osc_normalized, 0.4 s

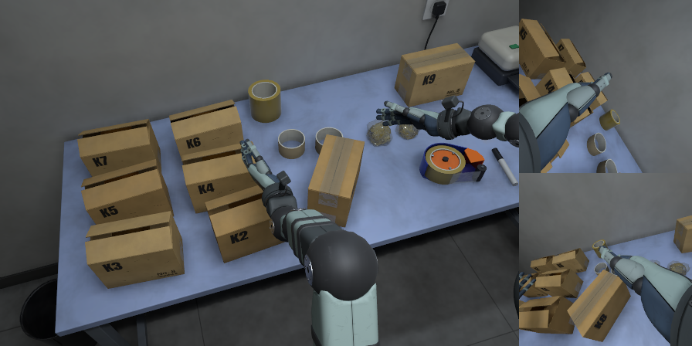R 627 -110 270, 7 92 -39, 96 -17 -23, 25, tips 58 74 73, 26 108 94, 5 115 99, -18 111 92. L 662 154 274, 80 -59 11, -60 -77 22, 24, tips 57 -74 73, 27 -107 94, 5 -114 99, -17 -106 95. Camera 34 299 970, 63 -11 -77, -26 -96 -7

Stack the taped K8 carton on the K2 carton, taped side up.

[0.216, 0.053, -0.175, 0.131, -0.009, 0.217, 0.35, 0.000, 0.000, 0.000, 0.000, 0.000, 0.000, 0.000, 0.000, 0.000, 0.000, 0.000, 0.000, -0.123, -0.460, -0.049, -0.299, 0.293, 0.113, 0.32, 0.000, 0.000, 0.000, 0.000, 0.000, 0.000, 0.000, 0.000, 0.000, 0.000, 0.000, 0.000]
